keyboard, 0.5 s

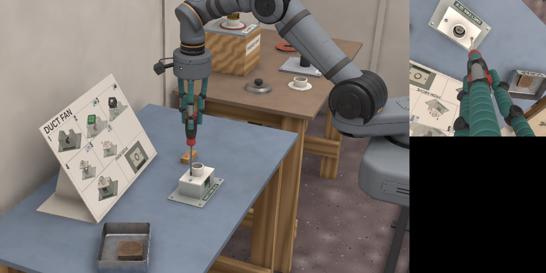R -24 723 1519, 0 100 1, 82 1 -57, 31. Base. Camera 1792, 1 45 89, 100 -2 0

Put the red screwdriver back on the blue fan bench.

> d48 r20 w51 i1 q9 j12 x31
